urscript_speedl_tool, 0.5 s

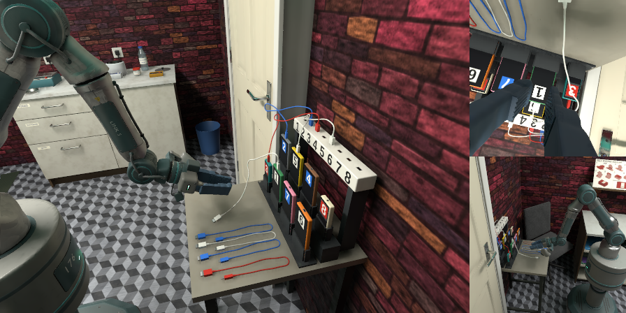R -54 491 652, 89 42 19, -21 -1 98, 23. Base. Camera 1360, -3 52 85, 100 6 0

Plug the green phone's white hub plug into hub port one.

speedl(in_tool([0.057, -0.012, 0.005, -0.07, 0.98, -0.17]), a=5)
rq_move(190)
set_base([0.000, 0.000, 0.000])
